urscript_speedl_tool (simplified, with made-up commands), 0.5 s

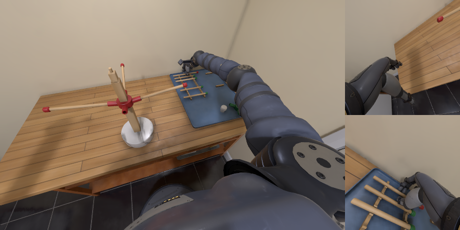R 99 479 775, -4 99 15, -26 -16 95, 16, tips 15 31 124, 24 62 126, 6 62 125, -10 40 66, -21 39 60. L -519 272 48, 0 100 0, 42 0 -91, 96, tips 15 12 123, 21 -106 124, 4 -106 125, -13 -107 122, -28 -104 102. Base. Camera 506, 0 78 62, 100 0 0

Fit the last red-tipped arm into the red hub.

right: speedl(in_tool([0.000, 0.000, 0.000, 0.00, 0.00, 0.00]), a=5)
right: rq_move(242)
right: set_thumb([0.002, 0.016, 0.000])
right: set_index([-0.005, -0.009, -0.001])
right: set_middle([-0.003, -0.012, -0.003])
right: set_ring([0.000, 0.000, 0.000])
right: set_little([0.000, 0.000, 0.000])
left: speedl(in_tool([0.000, 0.000, 0.000, 0.00, 0.00, 0.00]), a=5)
left: rq_move(0)
left: set_thumb([0.000, 0.000, 0.000])
left: set_index([0.000, 0.000, 0.000])
left: set_middle([0.000, 0.000, 0.000])
left: set_ring([0.000, 0.000, 0.000])
left: set_little([0.000, 0.000, 0.000])
set_base([0.000, 0.000, 0.000])
